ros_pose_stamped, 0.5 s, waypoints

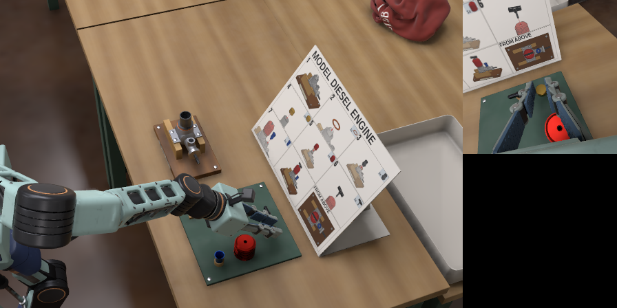R 676 -83 71, 74 7 -67, 10 -99 0, 22. Base. Camera 366 -933 1382, 15 63 -76, 98 -18 5
pose: {position: {x: 0.6756, y: -0.0832, z: 0.0712}, orientation: {x: -0.913, y: -0.045, z: -0.406, w: 0.021}}
gripper: {position: 0.0219}
base: {forward: 0.0000, left: 0.0000, turn_left: 0.000}

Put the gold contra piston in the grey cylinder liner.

pose: {position: {x: 0.5991, y: 0.0728, z: 0.1505}, orientation: {x: -0.911, y: -0.104, z: -0.397, w: 0.045}}
gripper: {position: 0.0170}
